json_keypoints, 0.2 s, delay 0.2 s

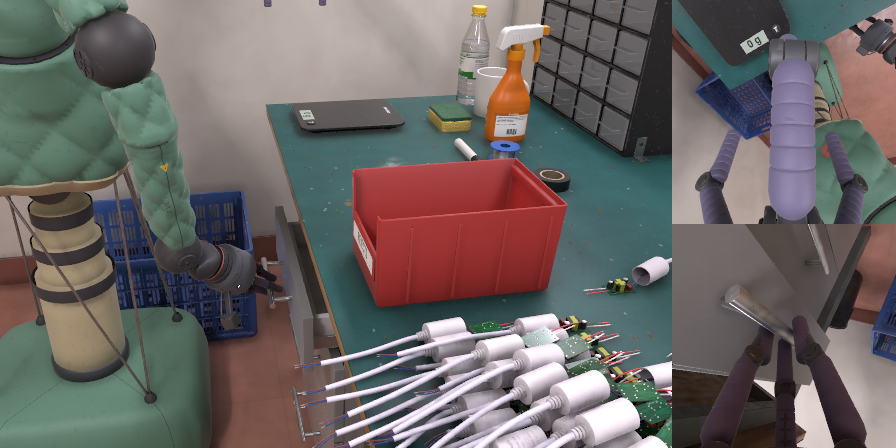R 411 -249 519, 65 42 -64, -70 0 -71, 20. L 492 -45 1005, 0 0 -100, 0 -100 0, 102. Camera 323 -1317 1228, 17 86 -47, 98 -19 1
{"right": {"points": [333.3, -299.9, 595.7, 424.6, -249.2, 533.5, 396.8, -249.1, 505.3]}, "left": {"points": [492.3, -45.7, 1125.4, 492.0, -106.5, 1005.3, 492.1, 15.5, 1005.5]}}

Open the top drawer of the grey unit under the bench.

{"right": {"points": [222.8, -300.7, 595.8, 306.7, -249.9, 525.9, 292.5, -249.9, 511.7]}, "left": {"points": [492.9, -45.7, 1125.0, 492.8, -106.5, 1005.0, 492.8, 15.5, 1005.1]}}
